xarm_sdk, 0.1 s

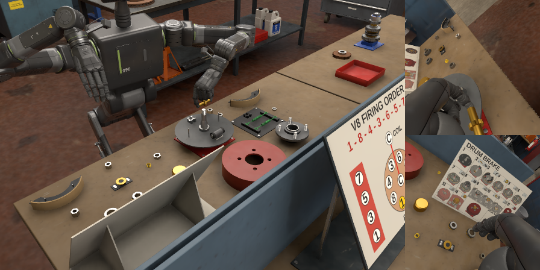R 417 -259 1113, 0 0 -100, 100 -3 0, 96, tips 15 -12 123, 21 106 124, 4 106 125, -13 107 122, -28 104 102. L 393 153 913, 0 0 -100, -15 99 0, 35, tips 15 -13 124, 15 -80 125, 6 -45 63, -10 -43 56, -22 -42 51. Base. Camera 1436 -537 1639, -68 44 -58, 56 83 -3
right.set_servo_cartesian([416.8, -259.3, 1113.2, -179.8, 0.2, 88.6])
right.set_gripper_position(850)
right.move_thumb(15.1, -12.1, 123.1)
right.move_index(21.1, 105.7, 124.2)
right.move_middle(4.0, 106.4, 125.3)
right.move_ring(-12.5, 106.8, 121.6)
right.move_little(-28.1, 104.4, 102.2)
left.set_servo_cartesian([392.6, 152.8, 912.8, 179.8, 0.0, -171.4])
left.set_gripper_position(311)
left.move_thumb(14.6, -12.6, 124.1)
left.move_index(14.8, -80.2, 125.3)
left.move_middle(6.2, -45.2, 62.6)
left.move_ring(-10.4, -43.4, 55.6)
left.move_little(-22.0, -41.7, 51.0)
base.move(0.0, 0.0, 0.0)

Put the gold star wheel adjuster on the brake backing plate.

right.set_servo_cartesian([417.4, -259.9, 1112.5, -179.7, 0.1, 88.6])
right.move_thumb(14.9, -12.0, 123.1)
right.move_index(21.1, 105.6, 124.3)
right.move_middle(3.9, 106.3, 125.3)
right.move_ring(-12.6, 106.7, 121.6)
right.move_little(-28.1, 104.3, 102.2)
left.set_servo_cartesian([413.7, 102.2, 919.8, 180.0, -0.1, -171.4])
left.set_gripper_position(173)
left.move_thumb(15.9, -27.4, 122.4)
left.move_index(16.2, -64.5, 123.5)
left.move_middle(6.2, -45.2, 62.5)
left.move_ring(-10.6, -43.7, 55.2)
left.move_little(-21.6, -41.7, 51.2)
base.move(-0.1, -0.1, 0.0)
